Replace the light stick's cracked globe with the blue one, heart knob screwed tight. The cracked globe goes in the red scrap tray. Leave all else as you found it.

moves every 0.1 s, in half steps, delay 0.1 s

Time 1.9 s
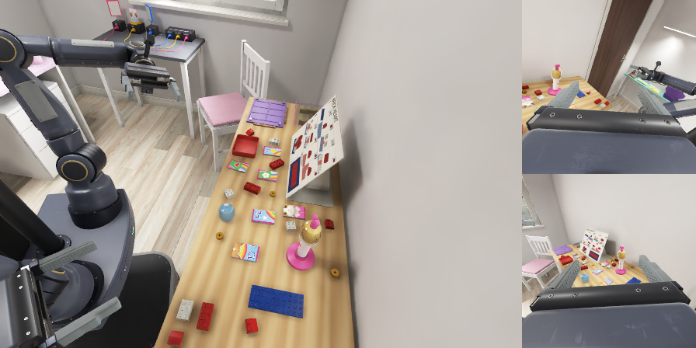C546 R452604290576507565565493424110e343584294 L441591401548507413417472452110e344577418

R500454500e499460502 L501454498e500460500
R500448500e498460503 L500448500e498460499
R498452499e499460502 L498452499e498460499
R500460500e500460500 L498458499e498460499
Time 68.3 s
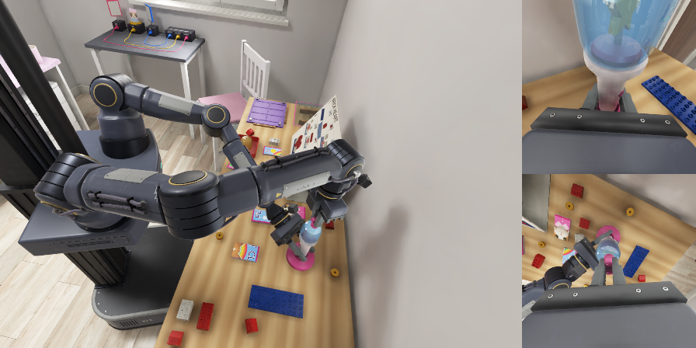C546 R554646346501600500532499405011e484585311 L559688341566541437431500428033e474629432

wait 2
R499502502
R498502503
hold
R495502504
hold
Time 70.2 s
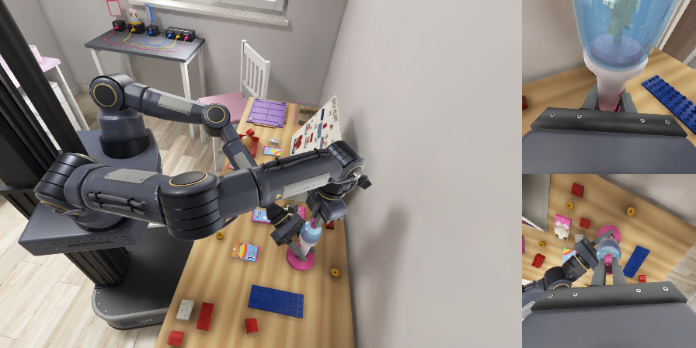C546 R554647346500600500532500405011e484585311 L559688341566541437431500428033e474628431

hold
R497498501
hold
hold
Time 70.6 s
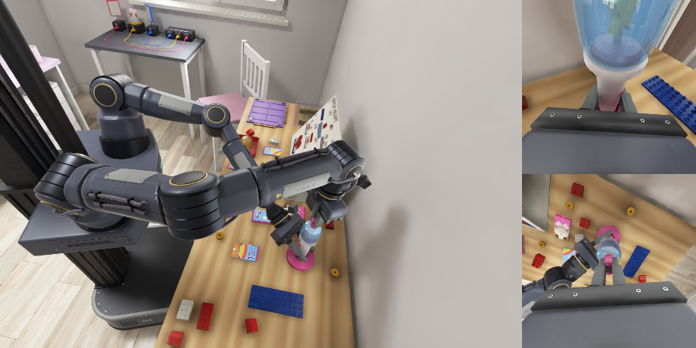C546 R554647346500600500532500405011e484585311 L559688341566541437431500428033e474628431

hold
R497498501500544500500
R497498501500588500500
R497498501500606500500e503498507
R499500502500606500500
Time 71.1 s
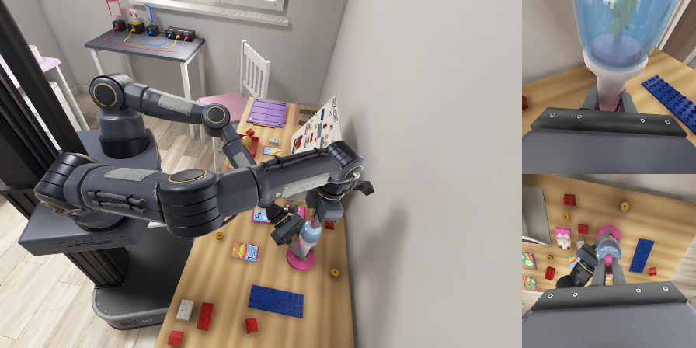C546 R554647346500600500490500400011e483584311 L559688341566541437431500428033e474628431

R499500502500606500500
R499500502500604500500
R497500501500604500500
R497500501498606499500e500498504
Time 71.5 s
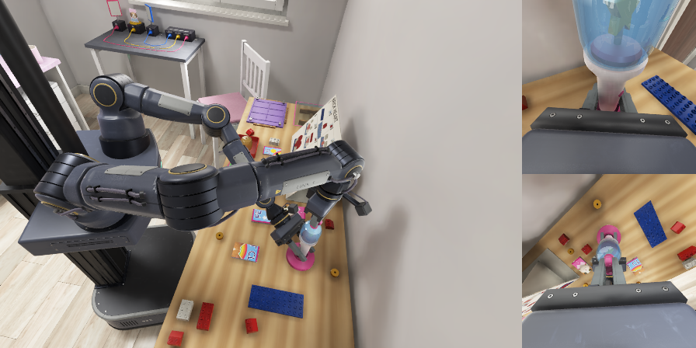C546 R554647346500600500428500430011e483582313 L559688341566541437431500428033e474629431

R499500502498606499500
R500500500500606500500
R500500500500604500500
R498500499498604499500
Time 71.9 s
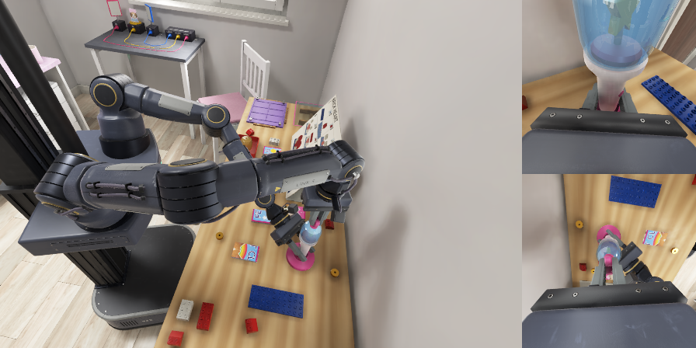C546 R554647346500600500400500503011e483580314 L559688341566541437431500428033e474629431

R497500501498604499500
R498500499498606499500e499494509
R498500499498606499500
R498500499498604499500
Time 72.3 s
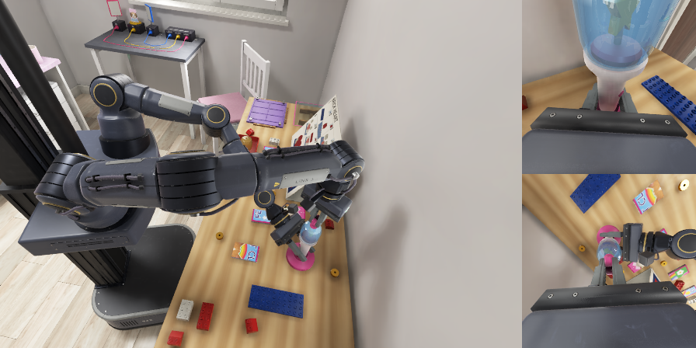C546 R554647346500600500433500574011e482577316 L559688341566541437431500428033e474629432

R500500500498606499500
R498500499498604499500e501496510
R498500499498606499500
R498500499498606499500
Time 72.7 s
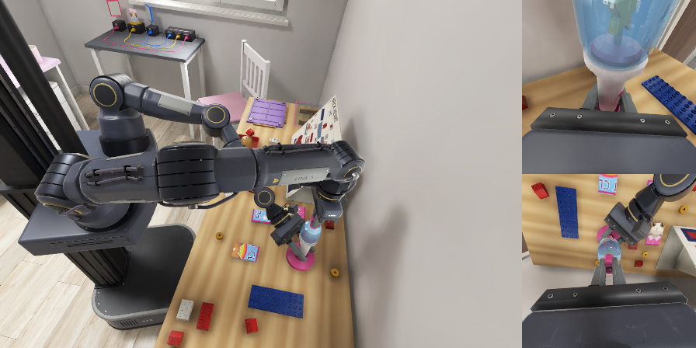C546 R554647346500600500505500600011e482575318 L559688341566541437431500428033e474629431

R497500501498604499500
R497500501498604499500
R500498500498604499500e501496513
R500498500498606499500
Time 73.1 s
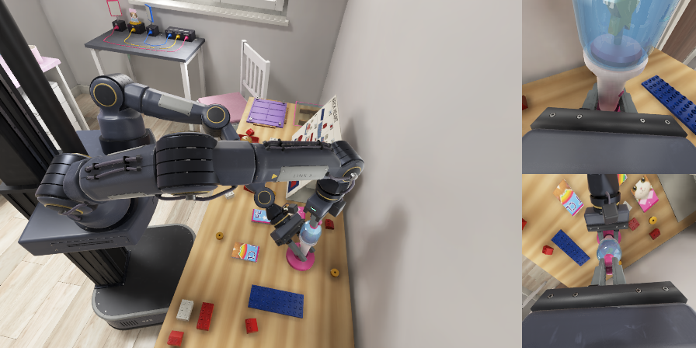C546 R554647346500600500581500558011e481572322 L559688341566541437431500428033e474629431

R497498501498606499500
R497496501498608499500
R499496502498604499500
R499496502498604499500
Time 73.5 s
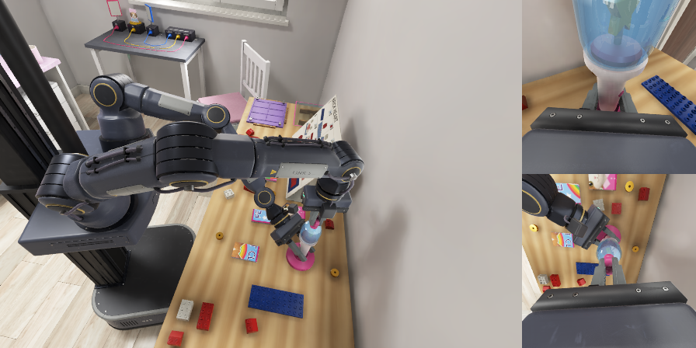C546 R554647346500600500600500492011e480570324 L559688341566541437431500428033e474629431

R497494501498606499500e503498514
R497494501500602500500
R498494499500576500500
R499494502498548499500
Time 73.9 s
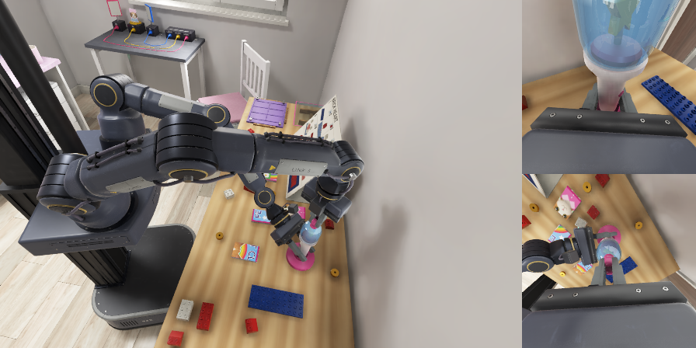C546 R554647346500600500565500424011e480569327 L559688341566541437431500428033e474628431

R499494502498534499500
R497494501498532499500
R497494501500532500500e499492538
R497494501500532500500e498484570
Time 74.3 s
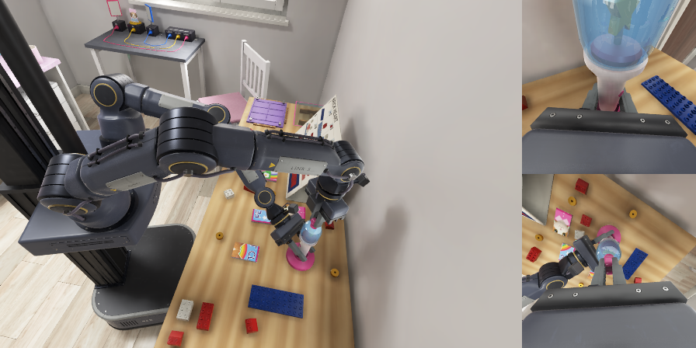C546 R554647346500600500535500406011e480567331 L559688341566541437431500428033e474628431

R499492502498524499500e499490564
Re500500529
R497492501498502499500
L497498501
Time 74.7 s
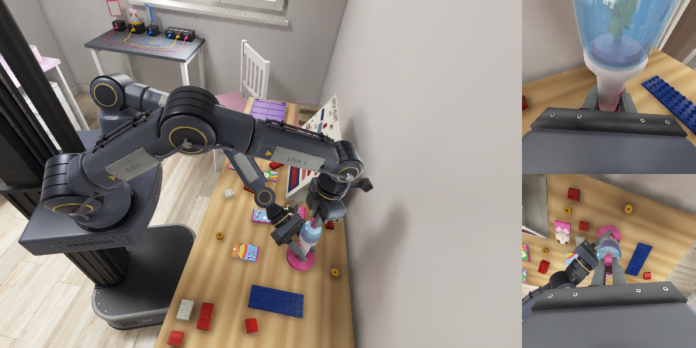C546 R554647346500600500522500402011e479565340 L559688341566541437431500428033e474628432

R496498502500500500500
hold
hold
hold
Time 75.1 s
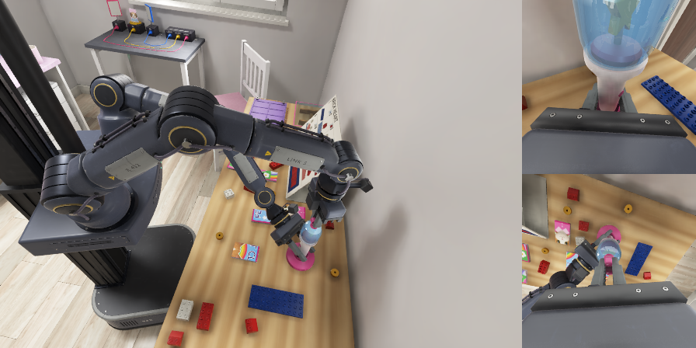C546 R554647346500600500522500402011e479565340 L559688341566541437431500428033e474629432

hold
hold
hold
hold
hold
R497498501500500500535
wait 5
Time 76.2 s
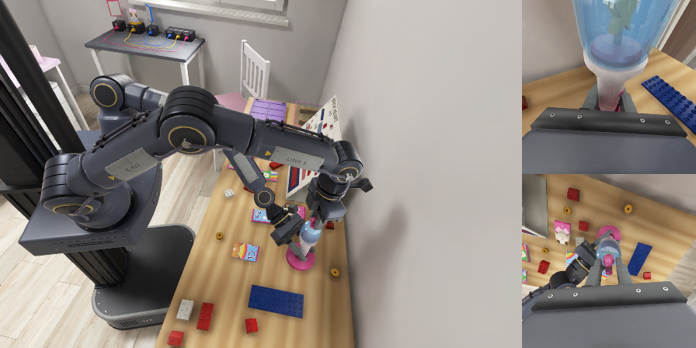C546 R554647346500600500522500402032e479565339 L559688341566541437431500428033e474629432

hold
hold
R498498503500486500500
R499494502498446499500
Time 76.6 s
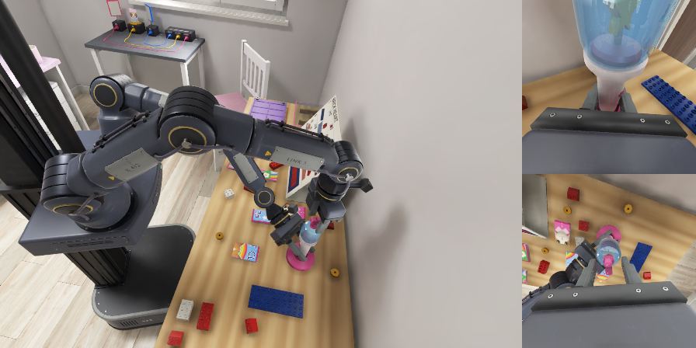C546 R554647346500600500526500403046e479565339 L559688341566541437431500428033e474629432

R498492499498408499500
R497494501500392500500
R497498501500388500500
R497498501500388500500
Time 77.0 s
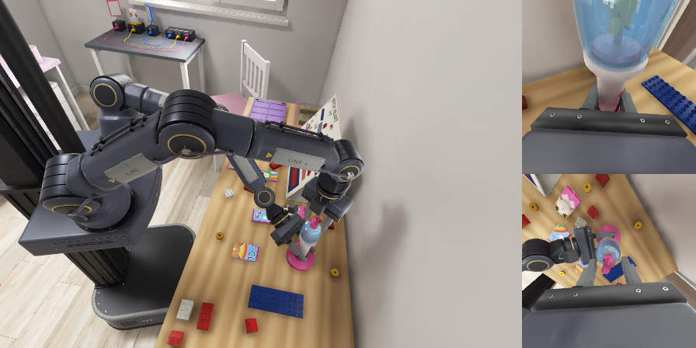C546 R554646346500600500579500439046e479565337 L559688341566541437431500428033e474629432

R497498501500390500500
R498498503500390500500
R497498501499390502500
R497498501499392502500
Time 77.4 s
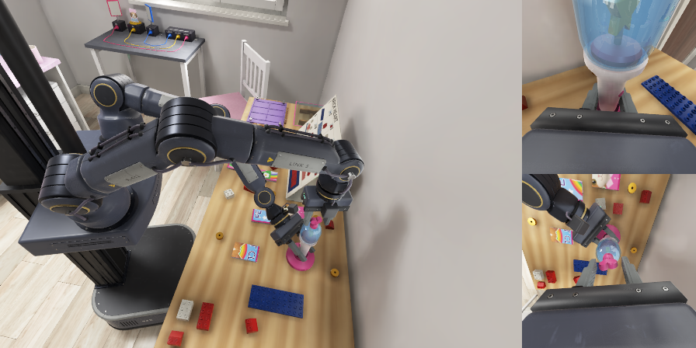C546 R554646346500600500598500518046e479566333 L559688341566541437431500428033e474629432

R497500501500388500500e506514476
R498498503500390500500
R497498501500392500500
R497500501500392500500
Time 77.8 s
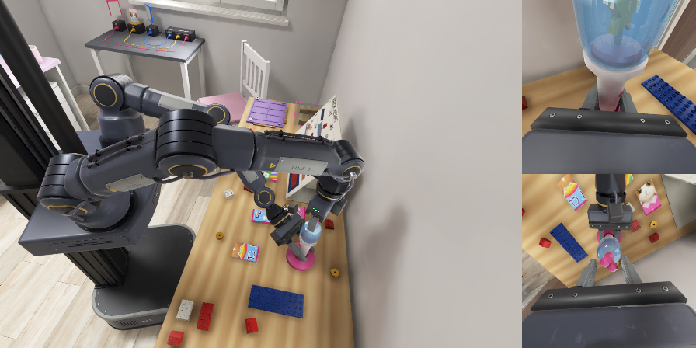C546 R554646346500600500552500585046e480568328 L559688341566541437431500428033e474629432

R497498501500388500500
R498498503500392500500
R498498503500388500500
R496500502499388502500
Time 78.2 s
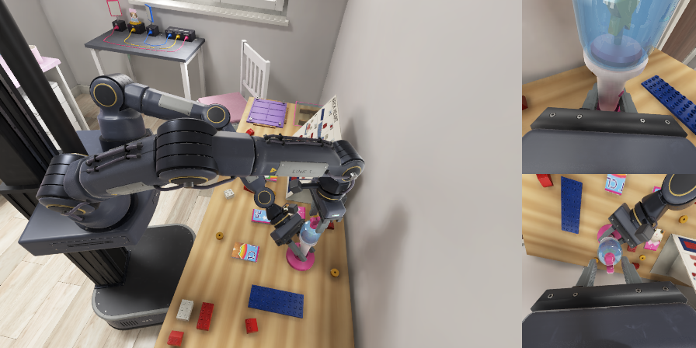C546 R555646346500600500471500596046e480570325 L559688341566541437431500428033e474629432

R497500501499392502500
R499498502500390500500e505518484
R497498501500390500500
R497498501500390500500
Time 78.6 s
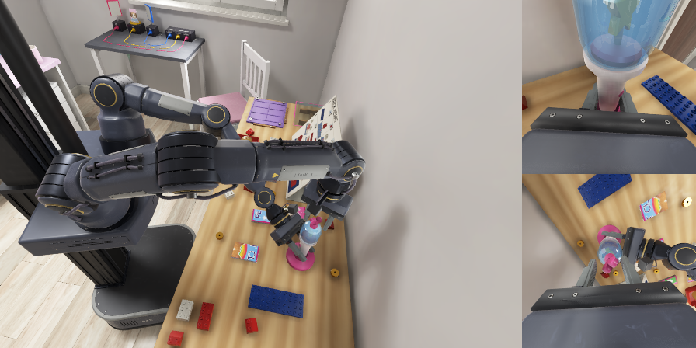C546 R554647346500600500406500534046e481573321 L559688341566541437431500428033e474629432

R496498502500388500500
R496498502500392500500
R496498502500392500500
R497500501500390500500
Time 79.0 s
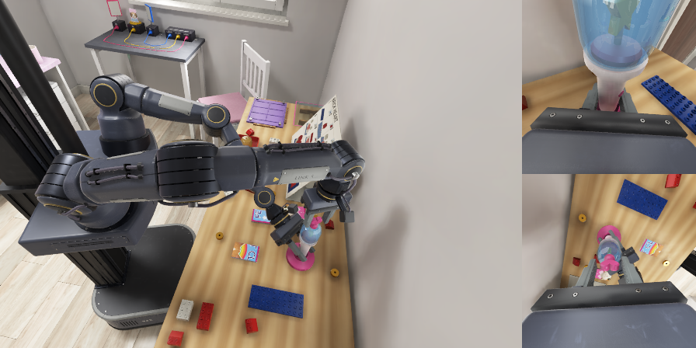C546 R554647346500600500408500461046e482575319 L559688341566541437431500428033e474629432

R499500502500390500500e506520487
R498498503500388500500
R497498501500388500500
R496498502500388500500
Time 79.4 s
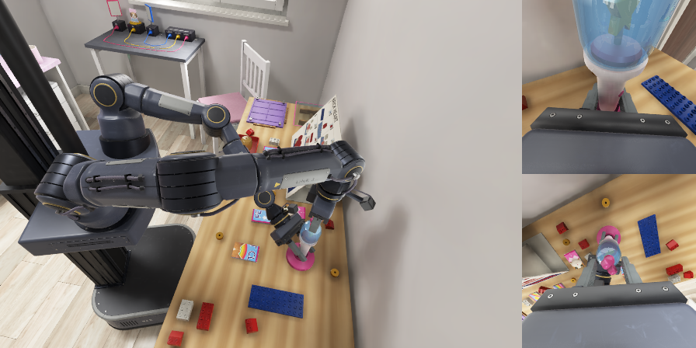C546 R554647346500600500467500406046e482577316 L559688341566541437431500428033e474629432

R497500501500404500500
R497498501500446500500
R498498503
R498498503500498500500
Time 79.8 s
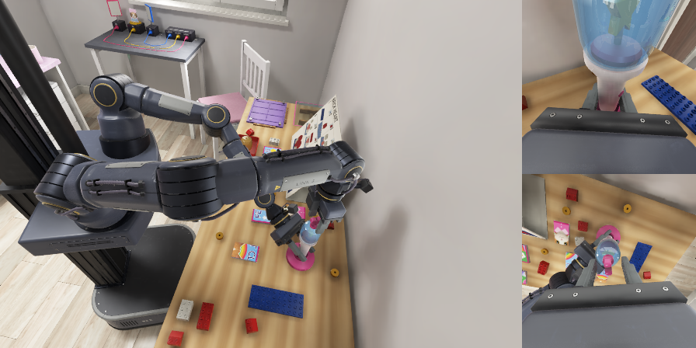C546 R554647345500600500521500402046e483579315 L559688341566541437431500428033e474629432

R499498502500500500460
R497496501500500500460
R496498502500500500460
hold
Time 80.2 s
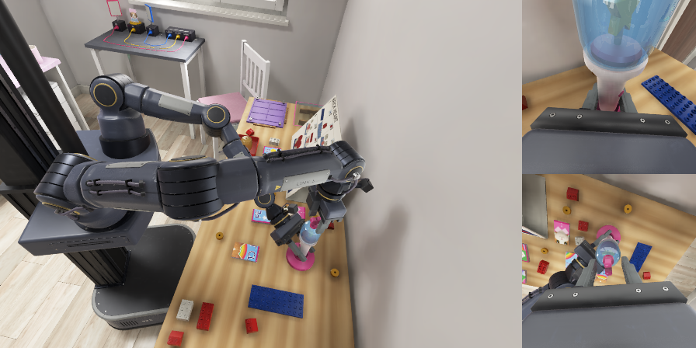C546 R554647346500600500522500402042e483579315 L559688341566541437431500428033e474629432

R497498501500500500465
hold
hold
hold
R497498501498514499500
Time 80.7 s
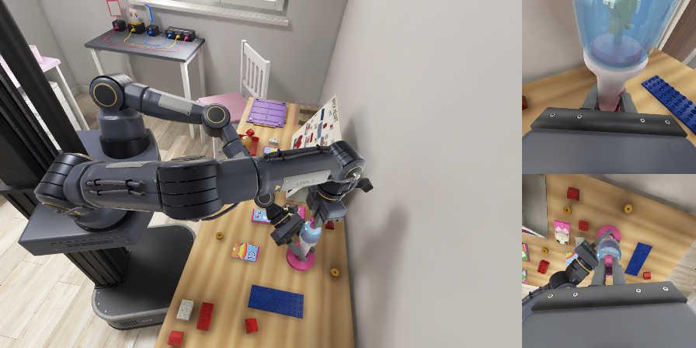C546 R554647346500600500522500402011e483579315 L559688341566541437431500428033e474629432

R497498501498556499500
R497498501500594500500e500498507
R497498501498610499500
R497498501498610499500
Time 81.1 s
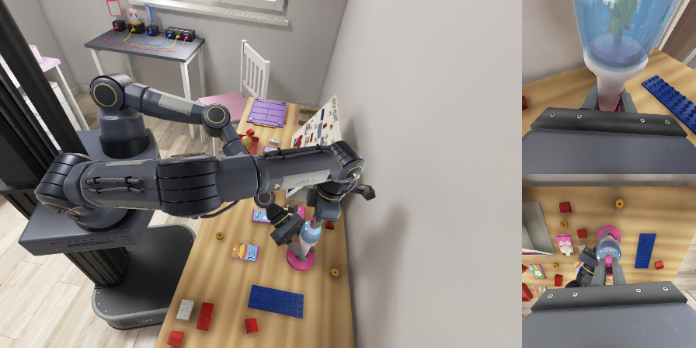C546 R554647346500600500474500404011e482578316 L559688341566541437431500428033e474629432

R499498502498610499500
R499498502498612499500
R499498502498614499500e500494512
R499498502498610499500
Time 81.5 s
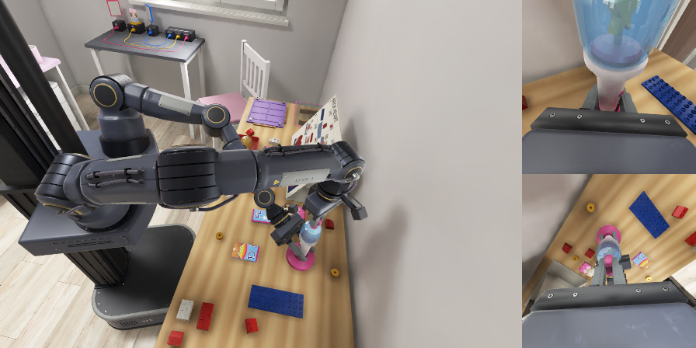C546 R554647346499600500415500447011e482576318 L559688341566541437431500428033e474629432

R499498502498610499500
R497498501498608499500
R497498501498610499500
R499498502498610499500
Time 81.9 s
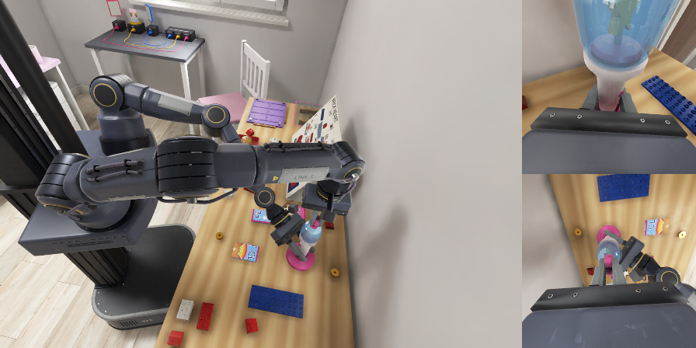C546 R554647346500600500407499537011e481572321 L559688341566541437431500428033e474629431

R500498500498610499500e501496513
R500498500498612499500
R500498500498610499500
R499498502498612499500
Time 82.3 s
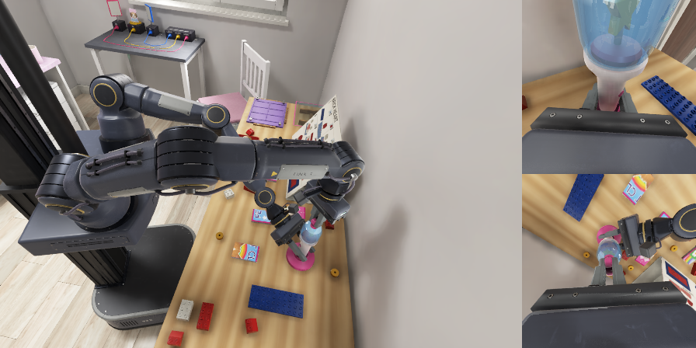C546 R554647346500600500455500589011e481571323 L559688341565541437431500428033e474628431

R499498502498612499500
R498498499498610499500
R498498499498610499500
R498498499498612499500
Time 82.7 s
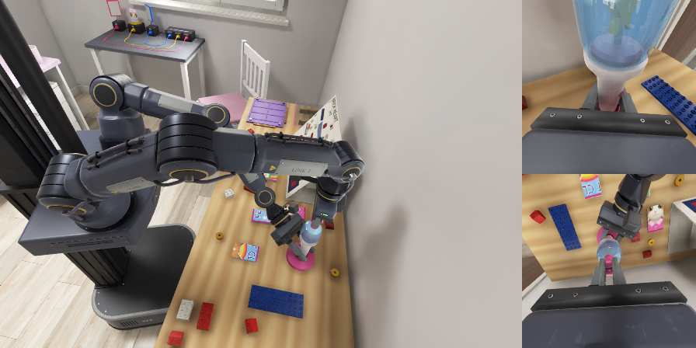C546 R554647346500600500536500593011e480569327 L559688341565541437431500428033e474628431

R498498499498608499500e501500513
R498498499498612499500
R498498499498612499500
R498498499498612499500
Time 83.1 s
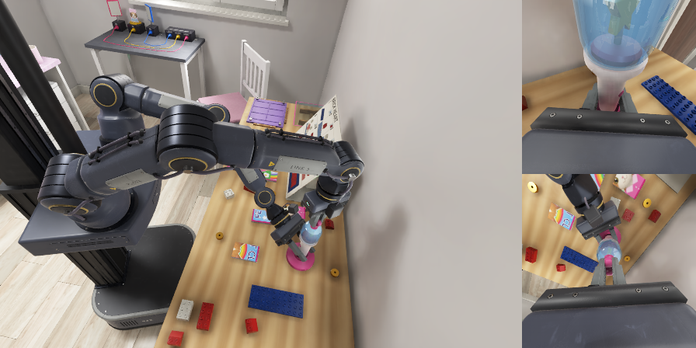C546 R554647346500600500597500525011e480567332 L559688341566541437431500428033e474628431

R498498499498610499500
R498498499498610499500
R498498499498610499500
R497498501498612499500
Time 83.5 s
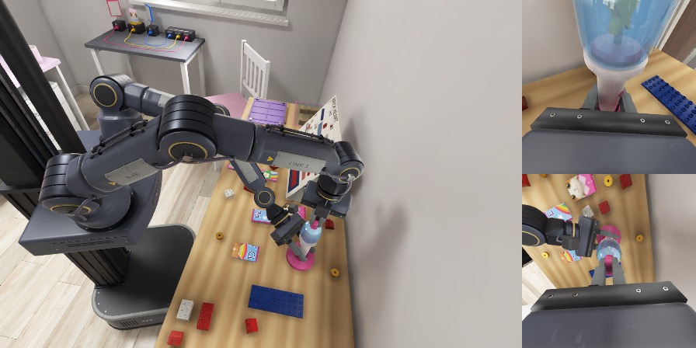C546 R554647346500600500584500446011e479566336 L559688341566541437431500428033e474628431

R497498501498612499500
R497496501498598499500
R498496499498556499500
hold
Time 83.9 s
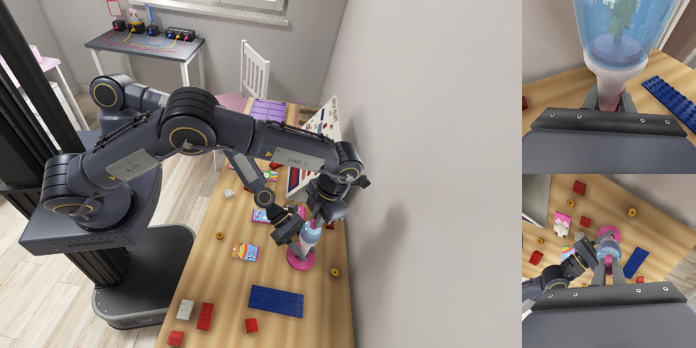C546 R554647346500600500529500404011e479566340 L559688341566541437431500428033e474629432

R497496501498502499500
hold
hold
R498496499498500499535
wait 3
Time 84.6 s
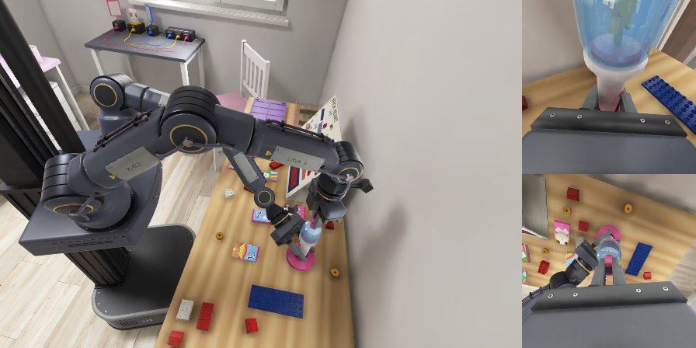C546 R554647346499600500521500402011e479566341 L559688341566541437431500428033e474629432

hold
hold
hold
hold
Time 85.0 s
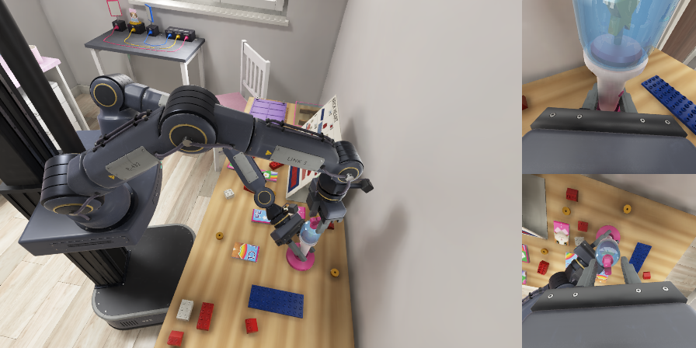C546 R554647345500600500521500402046e479565341 L559688341566541437431500428033e474629432

R496500502500486500500e504504491
R496498502500444500500
R497498501500406500500
R496498502500392500500
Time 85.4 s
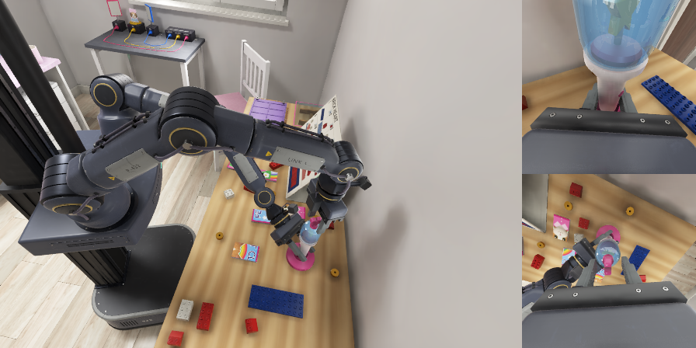C546 R554647346500600499539499408046e479565339 L559688341566541437431500428033e474629432

R496498502502390501500
R498498503502390501500
R497500501500392500500
R496498502500390500500
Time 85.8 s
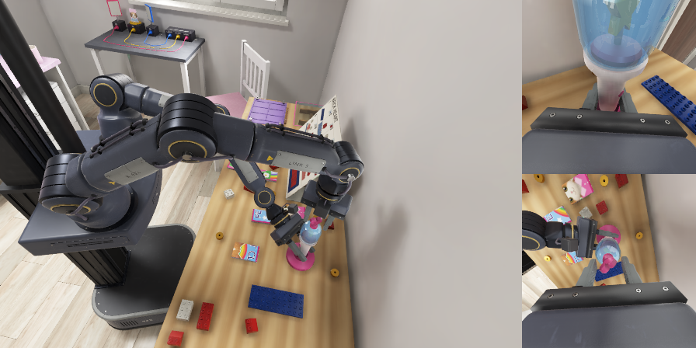C546 R554647346500600500594500467046e480566334 L559688341566541437431500428033e474629432

R496498502500388500500
R497498501500392500500e505514477
R497498501500390500500
R499496502500388500500
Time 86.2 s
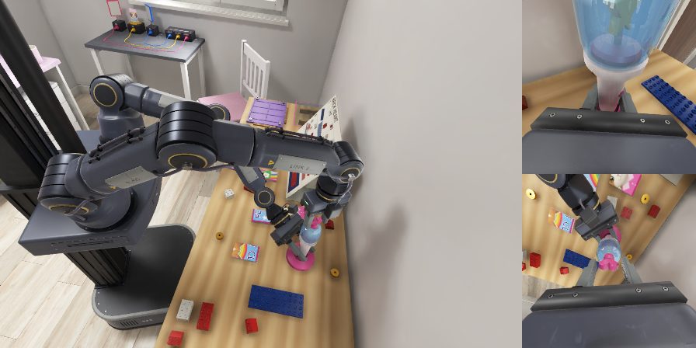C546 R554647346500600500588500547046e480567330 L559688341566541437431500428033e474629432

R498498503500388500500
R496500502500392500500
R496498502500390500500
R497498501500388500500
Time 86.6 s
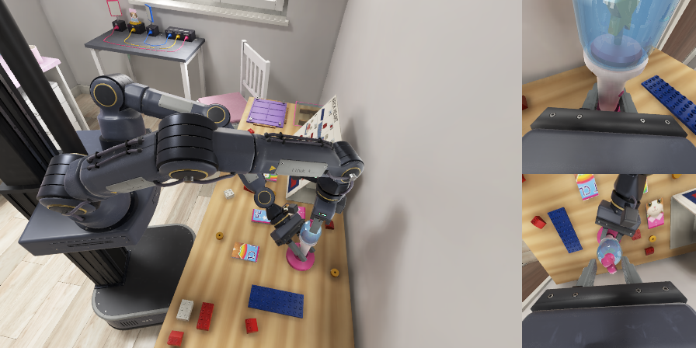C546 R554647346500600500524500597046e480569326 L559688341566541437431500428033e474629432

R497498501500388500500
R497498501500390500500
R496498502500388500500e506518483
R496498502498388499500
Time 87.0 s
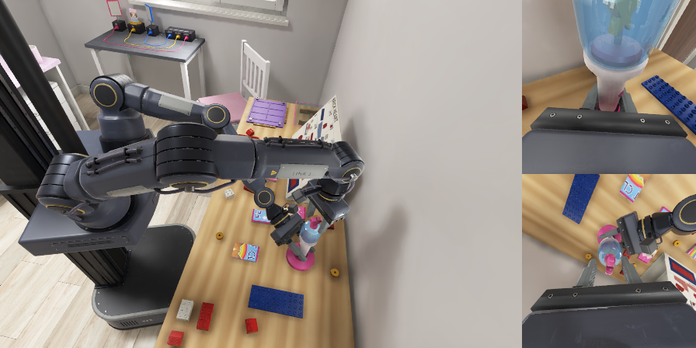C546 R554647346500600500444500583046e481571323 L559688341566541437431500428033e474629432

R497498501498390499500
R499498502500392500500
R499498502500390500500
R496498502500390500500
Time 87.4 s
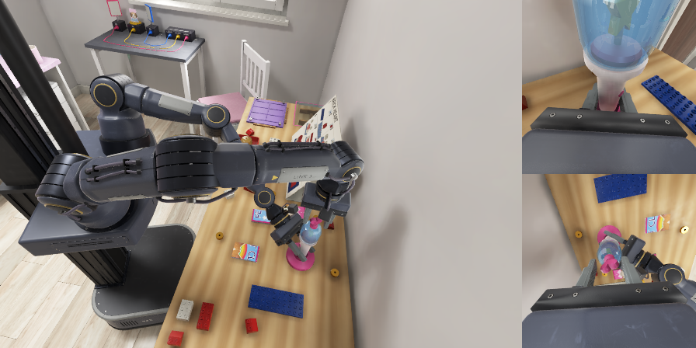C546 R554647346500600500400500503046e481574319 L559688341566541437431500428033e474628432

R496498502500388500500
R497498501500390500500
R499498502500390500500e508522488
R497500501500392500500
